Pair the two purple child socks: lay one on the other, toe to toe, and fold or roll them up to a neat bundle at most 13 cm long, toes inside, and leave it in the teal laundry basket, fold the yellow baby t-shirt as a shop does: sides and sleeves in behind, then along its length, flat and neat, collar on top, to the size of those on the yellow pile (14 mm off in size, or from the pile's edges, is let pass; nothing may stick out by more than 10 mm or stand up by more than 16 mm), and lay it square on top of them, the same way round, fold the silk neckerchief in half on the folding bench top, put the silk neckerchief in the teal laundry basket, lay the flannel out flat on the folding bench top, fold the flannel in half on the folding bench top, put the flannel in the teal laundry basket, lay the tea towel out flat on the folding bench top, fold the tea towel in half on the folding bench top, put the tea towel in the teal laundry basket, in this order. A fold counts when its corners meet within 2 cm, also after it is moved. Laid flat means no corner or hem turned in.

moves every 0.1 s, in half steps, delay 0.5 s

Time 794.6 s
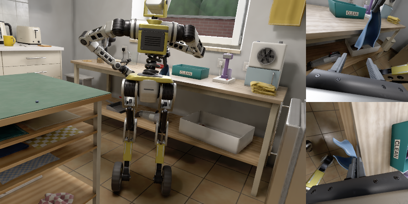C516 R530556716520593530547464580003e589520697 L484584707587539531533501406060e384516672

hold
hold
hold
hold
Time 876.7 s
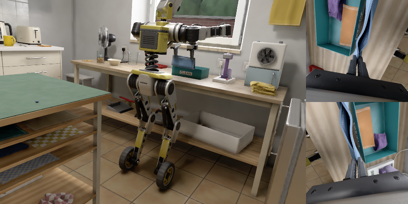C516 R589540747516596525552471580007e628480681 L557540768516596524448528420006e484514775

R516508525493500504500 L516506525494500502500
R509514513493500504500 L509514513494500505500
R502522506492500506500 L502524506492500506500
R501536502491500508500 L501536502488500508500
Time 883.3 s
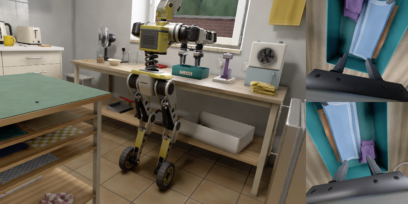C516 R607557777504600507554492584054e611494702 L576557797505600507446508416054e506509769

hold
hold
hold
hold
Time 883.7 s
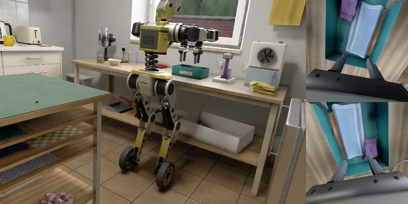C516 R604552774503600504554494584060e613491700 L575552793503600505446506416060e505508770

R493512495498500501487 L498512494500500500487
R485524489497500503468 L496524485498500501468
R481534484e506510495 L493534480496500501500
R479540481497500503483e506512495 L494538474496500501483
R476544481497500503500e503514497 L491544474497500503500
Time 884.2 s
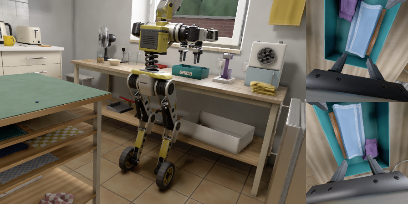C516 R604552774503600504554495584060e613491700 L575552793503600504446505416060e505508769

R477544483497500503496e502518499 L493546477495500504496
R484540487497500503500e500520497 L494540484
R489538491 L497538487
R495534494 L498534494
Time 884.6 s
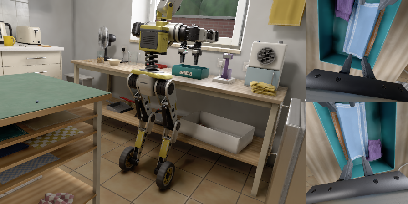C516 R601557771502600503554497584015e614493700 L574557790502600502446503416014e503512769

R497532497 L497532497
R500530500 L499528498
R499526498 L499526498
R500520500 L500520500
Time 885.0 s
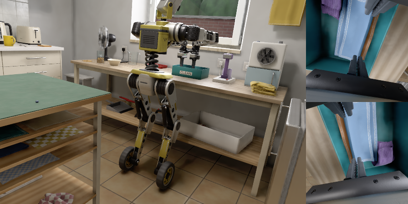C516 R597567768500600501554499584005e614498699 L572567785500600500446500416004e502517768

R500514500 L500514500
hold
R500502500 L500502500
hold
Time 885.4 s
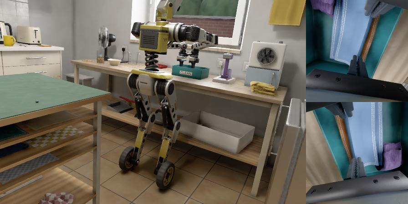C516 R596573768500600500554500584005e613501699 L572573784500600500446500416004e502520767

hold
R501502502 L501502502
R503506503 L503506503
R503508503 L504508505
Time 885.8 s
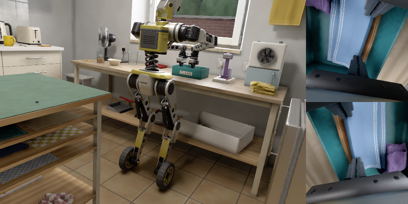C516 R596576768500600500554500584005e613502700 L572576784500600500446500416004e502520767

R503508503 L504508505
R502506506 L504506505
R504504507 L504506505
R504504507 L504504507
R505506506 L504504507
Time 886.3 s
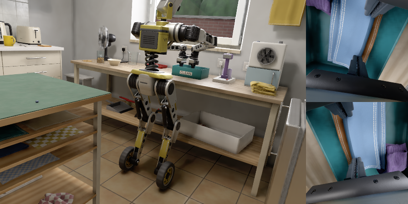C516 R597577768500600500554500584005e612503700 L572577785500600500446500416004e502520766

R505506506 L505504506
R505506506 L505504506
R505506506 L504502507
R502504506 L502504506
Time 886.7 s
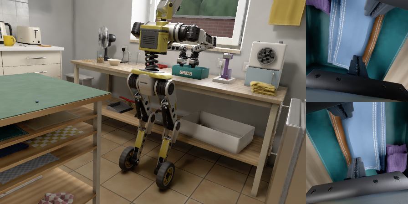C516 R597578769500600500554500584005e611504701 L573578786500600500446500416004e504520766

R501502504 L503502503
hold
hold
hold
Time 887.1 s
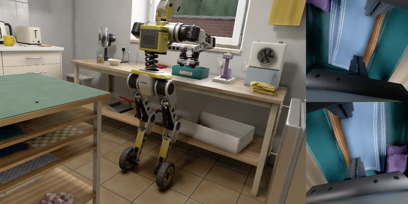C516 R598579770500600500554500584005e609505702 L574579787500600500446500416004e505520765

hold
R503500503
R504500505 L501500502
R502502506
R502502506 L501500502
R504502505 L501502502
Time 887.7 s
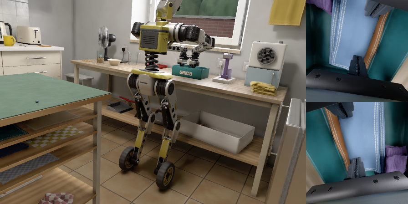C516 R598579771500600500554500584005e609505702 L574579788500600500446500416004e506520765

R504500505 L501500502
R500492503 L501490502
R498482501 L501482502
R500476500 L498478501
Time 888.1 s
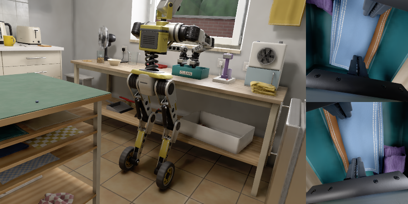C516 R599579772500600500554500584005e608506703 L574579788500600500446500416004e506520765

R500476500 L500478500
R500476500 L500478500
R503474500500502500518 L498476501500500500519
R506466498 L498468504
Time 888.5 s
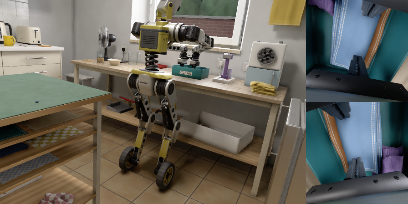C516 R599578773500600500554500584005e608505703 L575577789500600500446500416004e506519765

R509458498500500500526e512470495 L497458505498500501526
R509454498 L495454507
R510454497499500498518 L495454507500500500519
R510454497 L496454508
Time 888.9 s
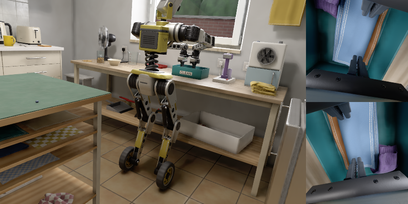C516 R600571773500600501555500584023e609502703 L575572789500600500446501416023e506517766

R509458498498500501500 L496456508
R504474499 L498474504
R502492499 L498492501
hold
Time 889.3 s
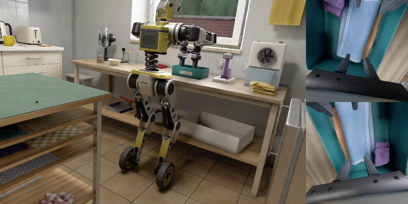C516 R602563772501600500555499584060e611496701 L574563790500600500446500416060e505513768

hold
R504492483505500496500 L489494496503500497500
R507484465509500495495 L479488491506498492500
R510476444512500492500 L471480488508496488500
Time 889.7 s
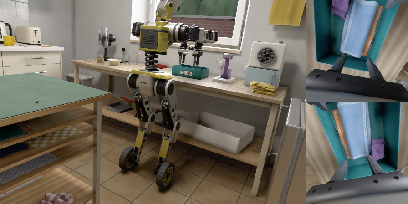C516 R603557772500600500555500584060e612494701 L573557791500600500446500416060e505510769

R513476432512500492497 L466476487510496487500
R516476423513500491500e559470421 L456472485511494485500
R518478419515500490500 L452468480513494484500
R521482417513498491500 L448464479513494481500
R524488417512498492500 L446462480513494481500
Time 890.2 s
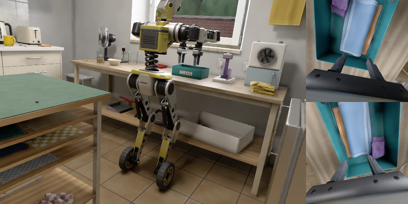C516 R604555767503600504555495584055e621491693 L570555790504600503447505416060e497512772

R528498416512500492500 L446464480512494480500
R531506416509502492500 L445464478512494480500
R537516416509502492500 L449466480513494481500
R542524417509504492500 L453468482511496482500
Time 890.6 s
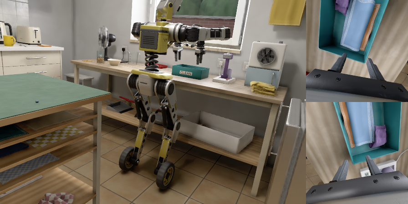C516 R607550750510598515554481582052e633486674 L561549786516598513452519414060e480514775

R544530416506504492500 L459474482510496484500
R545530417506504492500 L461474485508496485500
R546534419506506492500e492516394 L464476489507496486500
R545536420508506494500e481512398 L466478487508496488500e450494485
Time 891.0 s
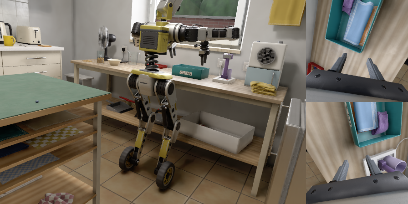C516 R614549732516596524553471580052e639487653 L549541782530593523460534415060e463515775

R545534423508506494500 L468480487507498489500e455496484
R543532430505506493500 L473482489507498489500
R533526446503504495500 L481486493504498492500
R520518465503502497500 L487492498503498495500
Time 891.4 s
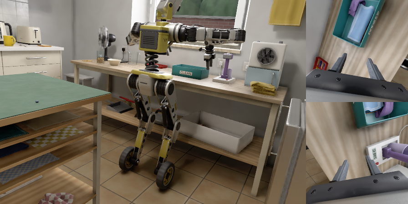C516 R623556714523593529553463576052e639491630 L540535779540586531468545417060e450513772

R510510484 L494496500
R503502495
R502500499 L500500500
hold
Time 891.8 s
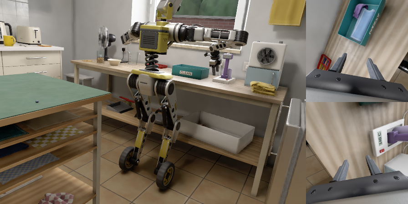C516 R632563698528590532554457572052e633494611 L533530776546581536474552419060e441512769

hold
hold
hold
hold
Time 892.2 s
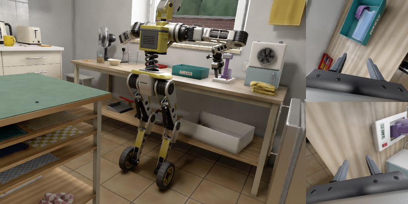C516 R634565695529590533555456571052e631494609 L532529776547580537475553419060e440511768

hold
Re501506502
Re498508501
Re500508500
Re498506501
Re498506501
Re498506501
Re498506501
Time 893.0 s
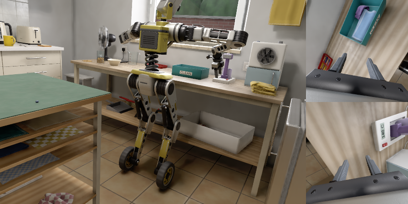C516 R634565695529590533555456571052e631494609 L532529776547580537475553419060e440511768

Re498506501
Re498506501
Re498506501
Re498506501
Re498506501
Re498504501
Re498504501
Re498502501
Re500500503
Re501504502
Re501504502
Re501504502
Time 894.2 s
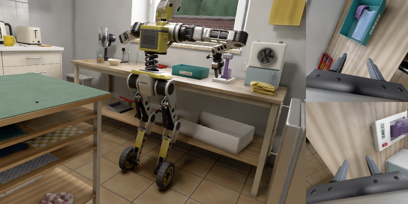C516 R634565695529590533555456571052e631495608 L532530776547580537475553419060e440512768

Re501504502
Re501504502
Re492538491
Re474602475 Le500498500
R502490499e425704467
Re402738471
Re392744456
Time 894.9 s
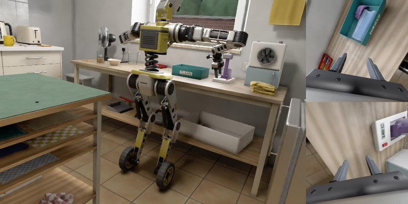C516 R634565695529590533555456571052e631494609 L532529776547580537475553419060e440512768

hold
R554518415
hold
hold
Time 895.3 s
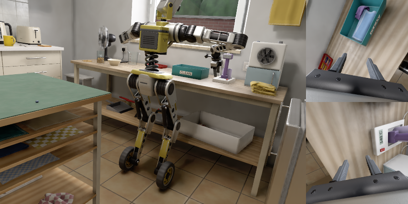C516 R629562704527589537543454578052e633501614 L532530776547580537475553419060e440511768

R549516406491528502500
R531508419493520501500
R525506421494520500500e454496442
R526510410494522500500e434512443
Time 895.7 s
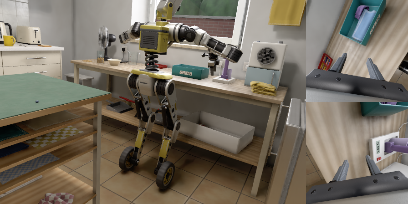C516 R630563703526589538548454575052e625523611 L532530776547580537475553419060e440511768

R524510401494524500500
R521510401494524500500
R518512401494524500500
R512514403496526498500
